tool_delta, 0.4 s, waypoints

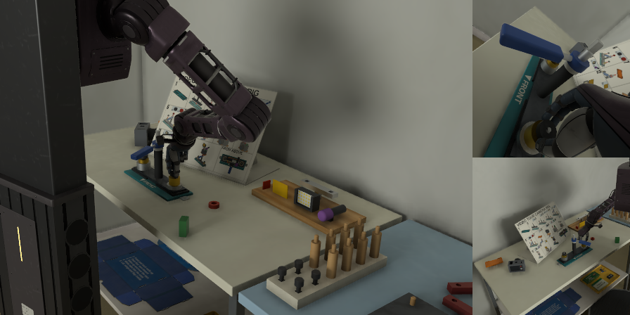R -162 569 1426, 0 100 -1, -38 1 93, 21, tips 12 22 104, 20 55 105, 6 55 106, -9 34 50, -18 33 46. Base. Camera 636, 1 34 94, 100 -3 0

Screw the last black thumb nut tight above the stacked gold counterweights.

R499499499499500560485t503508498i499497499m500496498r500500499l500500498
